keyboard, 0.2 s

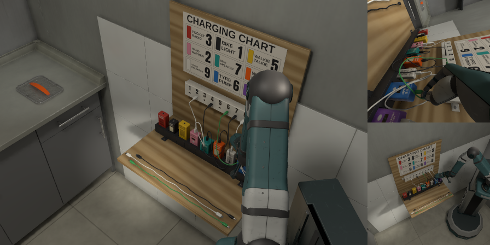R 227 986 933, 46 80 38, -48 -13 87, 0, tips 16 39 124, 17 54 125, 7 44 66. Base. Camera 1989, 0 67 74, 100 0 0

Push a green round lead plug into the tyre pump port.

> a1 f2 s1 thumb 0 1 -1 index 0 -1 -1
